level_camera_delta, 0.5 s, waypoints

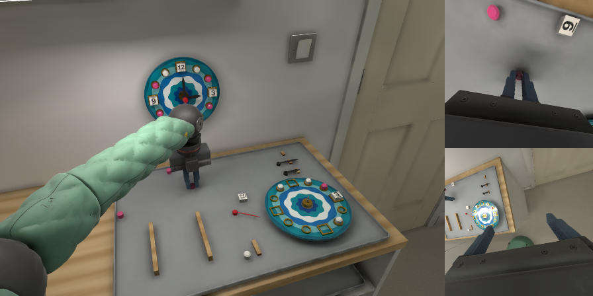R 539 232 586, -26 93 28, 94 17 30, 110. L -99 560 636, 0 100 0, 96 0 28, 14. Camera 583, -1 57 82, 100 2 0

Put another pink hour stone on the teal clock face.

R500500500 L539454489500500500486
